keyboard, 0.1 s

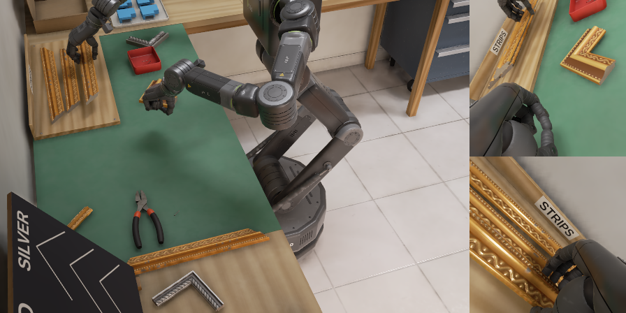R -524 1029 1596, -4 99 12, -94 0 -34, 40, tips 15 17 125, 21 72 125, 4 71 125, -13 67 122, -28 68 109. L -224 1037 1298, 0 100 0, 79 0 -61, 0, tips 17 -40 106, 20 -52 107, 7 -44 68, -10 -41 61, -21 -41 55. Base. Camera 1109, 0 69 73, 100 0 0

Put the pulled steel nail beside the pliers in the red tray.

R> f11 x15
